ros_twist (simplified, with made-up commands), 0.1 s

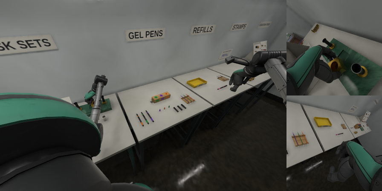R 728 -92 267, 0 -1 -100, 100 9 0, 26, tips 16 19 107, 16 76 108, 6 43 75, -10 40 66, -22 39 60. L 305 664 86, -1 0 -100, 62 -78 0, 38, tips 15 -20 124, 24 -73 125, 6 -74 125, -10 -43 56, -22 -42 51. Base. Head 35 38. Camera 84 50 581, 63 45 -63, 57 -82 -2

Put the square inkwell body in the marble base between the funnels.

right_twist: {linear: {x: 0.000, y: 0.000, z: 0.000}, angular: {x: 0.00, y: 0.00, z: 0.00}}
right_gripper: {position: 0.027}
right_thumb: {thumb_x: 0.000, thumb_y: 0.000, thumb_z: 0.000}
right_index: {index_x: 0.000, index_y: 0.000, index_z: 0.000}
right_middle: {middle_x: 0.000, middle_y: 0.000, middle_z: 0.000}
right_ring: {ring_x: 0.000, ring_y: 0.000, ring_z: 0.000}
right_little: {little_x: 0.000, little_y: 0.000, little_z: 0.000}
left_twist: {linear: {x: -0.037, y: 0.136, z: -0.033}, angular: {x: -0.01, y: 0.03, z: 0.87}}
left_gripper: {position: 0.023}
left_thumb: {thumb_x: 0.000, thumb_y: 0.000, thumb_z: 0.000}
left_index: {index_x: 0.000, index_y: 0.000, index_z: 0.000}
left_middle: {middle_x: 0.000, middle_y: 0.000, middle_z: 0.000}
left_ring: {ring_x: 0.000, ring_y: 0.000, ring_z: 0.000}
left_little: {little_x: 0.000, little_y: 0.000, little_z: 0.000}
cmd_vel: {linear: {x: 0.000, y: 0.000}, angular: {z: 0.00}}
head: {pan: 0.00, tilt: 0.00}
